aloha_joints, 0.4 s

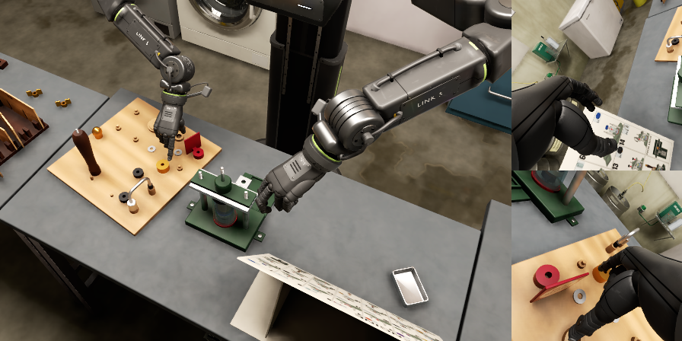R joints 40 58 -95 122 -2 -58 86, 365 -178 48, 0 0 -100, 98 17 0, 59, tips 13 -10 103, 13 87 105, 5 36 66, -8 34 56, -18 33 50. L joints 115 53 -125 101 100 -37 3, 558 204 321, 0 0 -100, -76 64 0, 50, tips 12 -8 104, 20 -70 106, 5 -71 105, -8 -34 56, -18 -33 50. Torso joints 804. Base. Camera 964 340 985, -53 -25 -81, -45 89 2
[2.008, 0.928, -2.178, 1.767, 1.753, -0.639, 0.046, 0.62, 0.012, -0.008, 0.104, 0.020, -0.070, 0.106, 0.005, -0.071, 0.105, -0.008, -0.034, 0.056, -0.018, -0.033, 0.050, 0.698, 1.012, -1.662, 2.124, -0.030, -1.008, 1.494, 0.73, 0.013, -0.010, 0.103, 0.013, 0.087, 0.105, 0.005, 0.036, 0.066, -0.008, 0.034, 0.056, -0.018, 0.033, 0.050, 0.804, 0.000, 0.000, 0.000]

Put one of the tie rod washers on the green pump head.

[2.008, 0.928, -2.178, 1.767, 1.753, -0.639, 0.046, 0.62, 0.013, -0.008, 0.104, 0.020, -0.070, 0.106, 0.005, -0.071, 0.105, -0.008, -0.034, 0.056, -0.017, -0.032, 0.049, 0.698, 1.012, -1.662, 2.124, -0.030, -1.008, 1.494, 0.55, 0.013, 0.000, 0.101, 0.013, 0.075, 0.098, 0.005, 0.036, 0.062, -0.008, 0.034, 0.055, -0.018, 0.033, 0.050, 0.804, 0.000, 0.000, 0.000]
